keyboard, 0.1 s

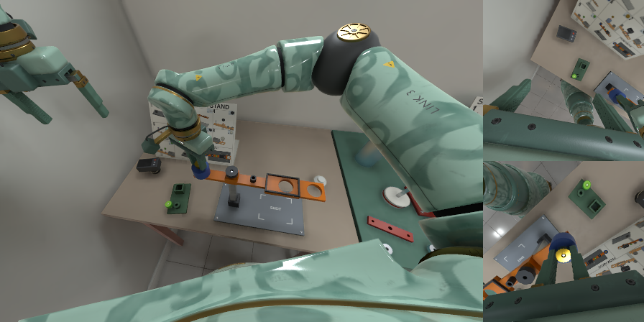R -125 375 282, 0 100 0, -82 0 57, 23. L -375 221 302, 0 100 1, 98 0 19, 110. Base. Camera 624, 0 79 61, 100 0 0

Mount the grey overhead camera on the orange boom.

R> w1 e11 x23
